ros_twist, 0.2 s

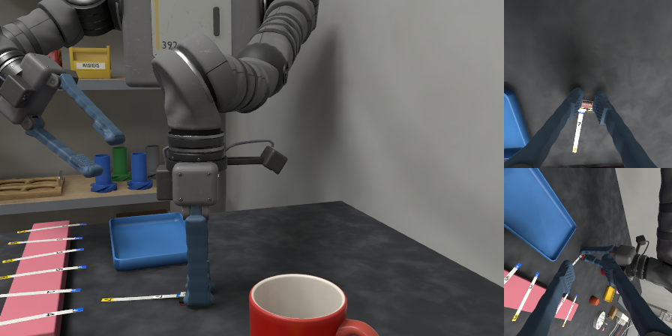R 553 -97 160, 30 74 -60, 12 59 80, 43. L 683 47 15, 0 0 -100, 100 3 0, 16. Camera 1211 85 278, -98 5 -21, 5 100 0

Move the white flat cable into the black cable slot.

right_twist: {linear: {x: 0.000, y: 0.000, z: 0.000}, angular: {x: 0.00, y: 0.00, z: 0.00}}
right_gripper: {position: 0.043}
left_twist: {linear: {x: 0.000, y: 0.000, z: 0.000}, angular: {x: 0.00, y: 0.00, z: 0.00}}
left_gripper: {position: 0.009}
